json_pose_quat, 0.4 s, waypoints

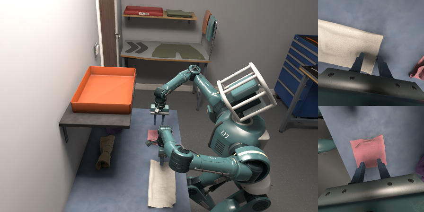R 421 -252 125, 1 9 -100, 100 -1 0, 35. L 403 -23 37, 1 6 -100, -5 -100 -6, 40. Base. Camera 492 892 1028, -5 -83 -56, -100 2 6
{"right": {"position": [0.421, -0.252, 0.125], "rotation": [0.031, -0.711, -0.702, -0.034], "gripper": 0.035}, "left": {"position": [0.403, -0.023, 0.037], "rotation": [0.028, -0.999, 0.023, -0.005], "gripper": 0.040}, "base": [0.000, 0.000, 0.000]}

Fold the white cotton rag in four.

{"right": {"position": [0.421, -0.252, 0.124]}, "left": {"position": [0.401, -0.029, 0.012], "rotation": [0.028, -0.999, 0.024, -0.006]}}
